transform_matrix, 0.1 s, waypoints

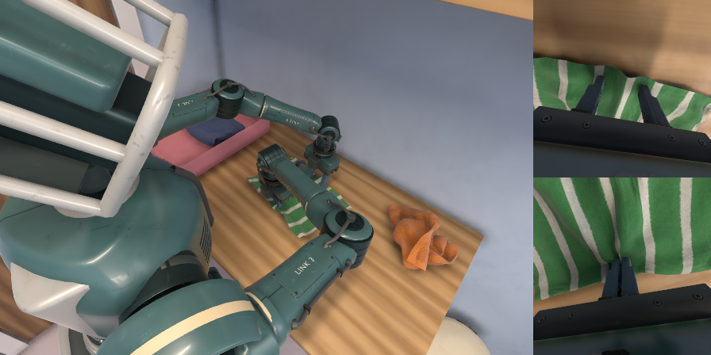R 417 129 775, 17 1 -99, 9 -100 0, 2. L 583 146 774, -3 0 -100, 9 -100 0, 52. Base. Camera 78 -320 1475, 38 58 -72, 85 -53 2
right matrix: 0.982 0.088 0.166 0.417 0.087 -0.996 0.014 0.129 0.166 0.001 -0.986 0.775; gripper: 0.002
left matrix: 0.996 0.085 -0.029 0.583 0.085 -0.996 -0.003 0.146 -0.029 0.001 -1.000 0.774; gripper: 0.052
base: 0.000 0.000 0.000

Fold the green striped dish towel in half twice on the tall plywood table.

right matrix: 0.982 0.087 0.167 0.417 0.087 -0.996 0.007 0.129 0.167 0.008 -0.986 0.772; gripper: 0.000
left matrix: 0.995 0.088 -0.039 0.581 0.089 -0.996 0.010 0.149 -0.038 -0.013 -0.999 0.767; gripper: 0.045
